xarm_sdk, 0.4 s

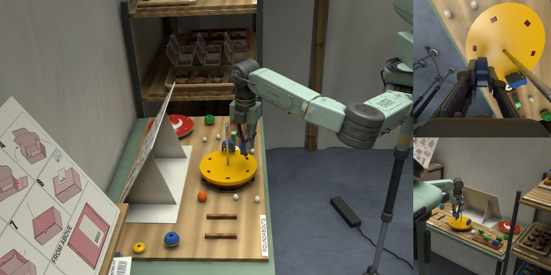R 712 -24 147, 0 -1 -100, 82 -58 1, 16. Base. Camera 935 1151 916, -7 -85 -53, -99 12 -6
arm.set_servo_cartesian([712.2, -24.0, 147.4, 179.7, 0.3, 54.7])
arm.set_gripper_position(111)
base.move(0.0, 0.0, 0.0)

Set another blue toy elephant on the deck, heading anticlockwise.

arm.set_servo_cartesian([713.3, 7.3, 123.4, 179.9, 0.3, 50.0])
arm.set_gripper_position(56)
base.move(0.0, 0.1, 0.0)
